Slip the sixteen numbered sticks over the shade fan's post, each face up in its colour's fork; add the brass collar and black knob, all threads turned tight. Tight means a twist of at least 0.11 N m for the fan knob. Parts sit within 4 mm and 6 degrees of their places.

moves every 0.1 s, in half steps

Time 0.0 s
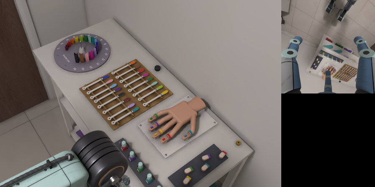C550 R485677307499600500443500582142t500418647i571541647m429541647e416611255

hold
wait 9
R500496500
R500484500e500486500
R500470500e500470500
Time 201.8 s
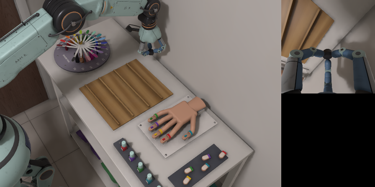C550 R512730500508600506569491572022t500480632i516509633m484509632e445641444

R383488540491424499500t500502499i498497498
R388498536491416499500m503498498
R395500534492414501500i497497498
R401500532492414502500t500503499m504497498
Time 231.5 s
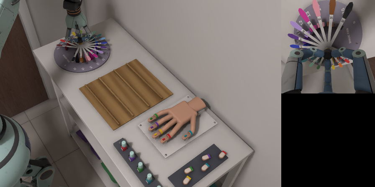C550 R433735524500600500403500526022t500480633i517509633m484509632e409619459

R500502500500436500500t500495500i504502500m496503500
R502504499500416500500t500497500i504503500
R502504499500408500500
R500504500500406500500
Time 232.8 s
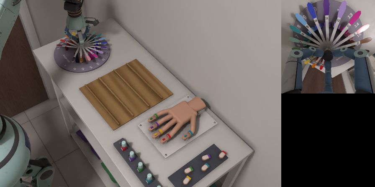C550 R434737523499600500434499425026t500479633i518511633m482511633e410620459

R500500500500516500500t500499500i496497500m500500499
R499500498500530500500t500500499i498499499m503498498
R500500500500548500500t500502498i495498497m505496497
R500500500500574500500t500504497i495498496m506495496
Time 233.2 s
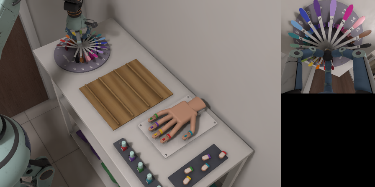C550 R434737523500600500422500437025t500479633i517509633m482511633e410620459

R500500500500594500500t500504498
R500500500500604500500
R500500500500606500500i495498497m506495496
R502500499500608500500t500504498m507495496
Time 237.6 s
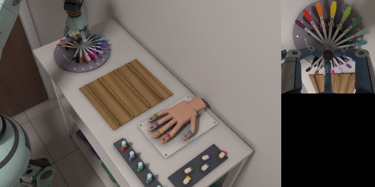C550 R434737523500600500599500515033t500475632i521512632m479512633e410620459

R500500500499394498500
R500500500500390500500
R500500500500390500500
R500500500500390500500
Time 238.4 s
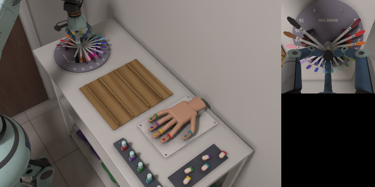C550 R434737523500600500481500598033t500475632i521512633m479512633e409620459

R500500500500392500500
R500500500500392500500
R500500500499390498500
R500500500499392498500
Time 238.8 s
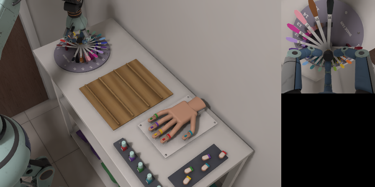C550 R434737523500600500415500553033t500475632i521512633m479512633e410620459

R499500498499392498500
R500500500500392500500
R500500500500392500500
R500500500499392498500
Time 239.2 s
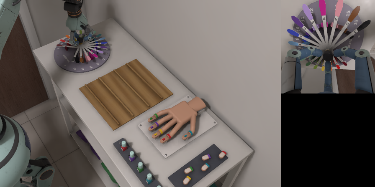C550 R434737523500600500403500476033t500475632i521512633m479512633e410620459

R500500500499396498500
R500500500500414500500
R500502500500436500500
R500500500500466500500
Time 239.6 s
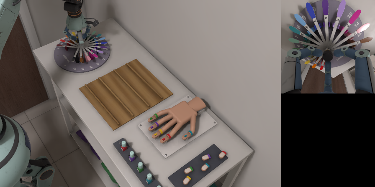C550 R434737523500600500433500426033t500475632i521512633m479512633e410620459

hold
hold
hold
R500500500500502500500t500506500i496497500m504498500
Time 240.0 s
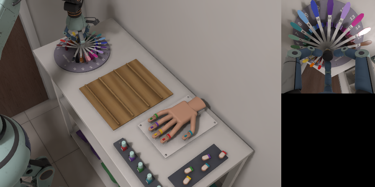C550 R434737523500600500440500420032t500475632i521512633m479512633e410620459

R500500500500504500500
R500500500500508500500i496497500m504498500
R500500500500516500500t500498500i496498500m504498500
R500500500500530500500t500500499i498499499m502499499
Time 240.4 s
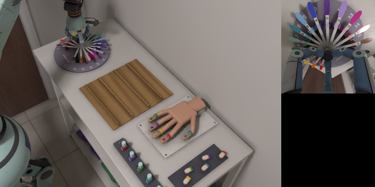C550 R434737523500600500433500426025t500478633i517509633m482511633e410620459

R500500500500548500500t500502498i496498497m504497497
R500502500500576500500t500505497i494497495m506496495
R500502500500596500500t500505498i493497496m506495496
R500500500500606500500m506495496
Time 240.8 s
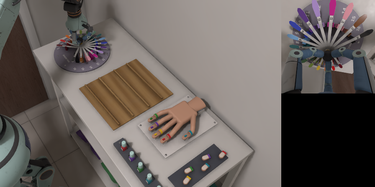C550 R433737523500600500403500476023t500480631i516508632m483510632e409620459

R500500500500608500500
R502500499501608502500
R502500499501606502500
R502500499501608502500
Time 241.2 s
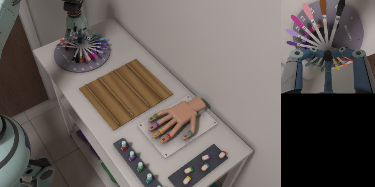C550 R433737523500600500415500553023t500480632i516509632m483510632e409620459

R502500499500608500500
R502500499500608500500
R502502499501606502500
R502502499501608502500
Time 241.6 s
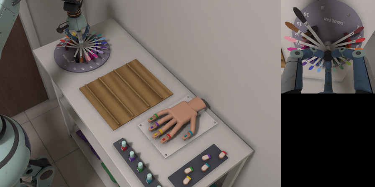C550 R433737524500600500479500598023t500480632i517509632m483511632e409620459

R501500497501608502500
R501500497501610502500m505494496
R501502497501610502500
R501502497500608500500
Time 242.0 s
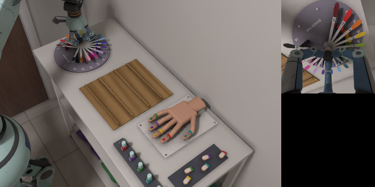C550 R433737524500600500557500582023t500480632i517509632m483510632e410620459

R501500497500608500500
R501500497501610502500
R501502497501608502500
R499502498501608502500
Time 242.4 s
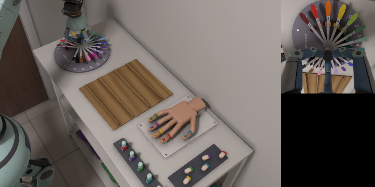C550 R434737524500600500599500516023t500480632i517509632m483510632e410620460

R499502498500608500500
R499502498500608500500
R499502498500608500500
R499500498501608502500
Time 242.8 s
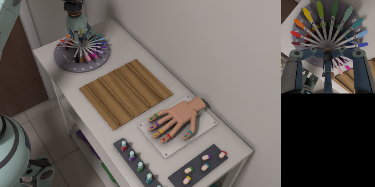C550 R434737524500600500580500440023t500480632i517509632m483509632e410620460

R499502498501608502500
R499502498500608500500
R499502498500604500500
R497500499500586500500
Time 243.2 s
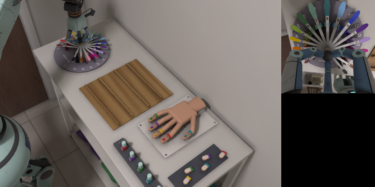C550 R434737523500600500523500403023t500480632i517508632m483509632e410620459

R500500500500562500500
R500502500500534500500
hold
hold
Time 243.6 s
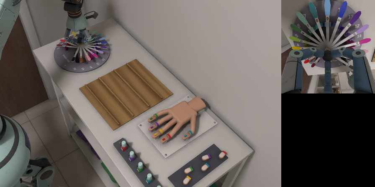C550 R434737523500600500494500400023t500480632i516508632m483509632e410620459

R498500501500496500500t500503499i495499497m503496498
R498500501500490500500t500501499i498499499m501499499
R500502500500474500500t500499500i501500500m499501500
R500502500500452500500t500497500i503501500m497502500
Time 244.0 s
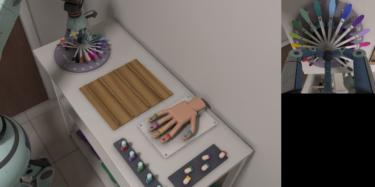C550 R434737523500600500508500400025t500478632i517509632m482509632e410620459

R500500500500424500500t500497500i503501500
R500500500499404498500
R500500500499394498500
R500500500500392500500i501502500
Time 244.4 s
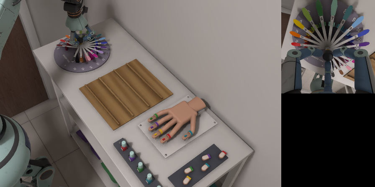C550 R434737523500600500571500430030t500476632i520510632m480511632e409620460

R500500500500390500500i501502500m500501500
R500500500500390500500
R500500500500392500500t500500501m499501501
R500500500499392498500
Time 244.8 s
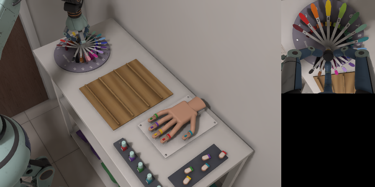C550 R434737523500600500600500504032t500476632i521512632m479512632e410620459

R500500500499390498500
R500500500500392500500
R500500500500392500500
R500500500499392498500
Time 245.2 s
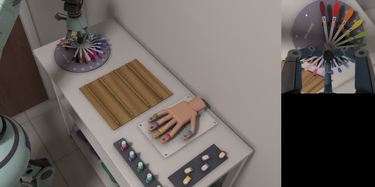C550 R434737523500600500566500575032t500476633i521512632m479512633e410620459

R500500500499390498500
R500500500498392501500
R500500500498392501500
R500500500500390500500
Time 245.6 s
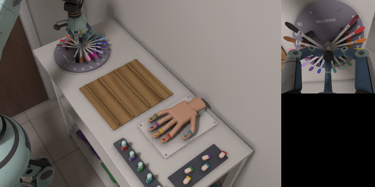C550 R434737523500600500491500600032t500476633i521512632m479512633e410620460

R500500500499390498500
R500500500499392498500
R500500500500392500500
R500500500500392500500
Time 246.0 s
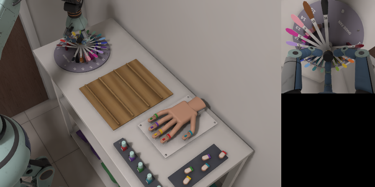C550 R434737523500600500421500561032t500476633i521512632m479512633e410620459

R500500500500392500500
R500500500499392498500
R500500500499392498500
R500500500500390500500
